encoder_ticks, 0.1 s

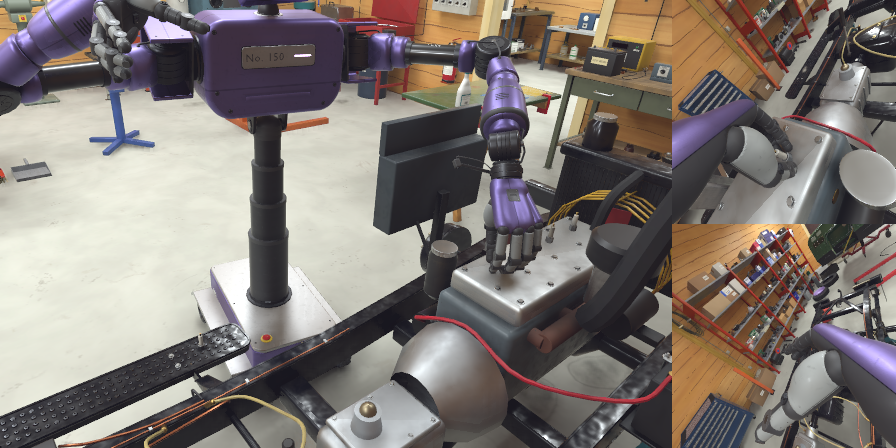R joints 73 75 -22 145 57 -98 148, 624 -460 1492, 85 45 -27, 43 -89 -14, 168, tips 26 -19 216, 37 182 218, 7 183 219, -22 184 213, -49 181 180. L joints 100 44 -118 86 80 -34 27, 910 358 893, -1 2 -100, -92 40 2, 26, tips 26 -56 218, 37 -107 219, 7 -108 219, -22 -109 213, -48 -112 192. Torso joints 495. Camera 1799 -674 1677, -77 43 -47, 46 88 5
2881,2902,1800,3697,2695,935,3729,168,26,-19,216,37,182,218,7,183,219,-22,184,213,-49,181,180,3191,2547,701,3024,2962,1661,2355,26,26,-56,218,37,-107,219,7,-108,219,-22,-109,213,-48,-112,192,495

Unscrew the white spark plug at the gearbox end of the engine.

2882,2900,1798,3697,2694,933,3728,168,26,-18,216,37,182,218,7,183,219,-22,184,213,-49,181,180,3162,2558,742,2989,3090,1673,2134,26,26,-56,218,37,-107,219,7,-109,220,-22,-108,213,-48,-112,192,495
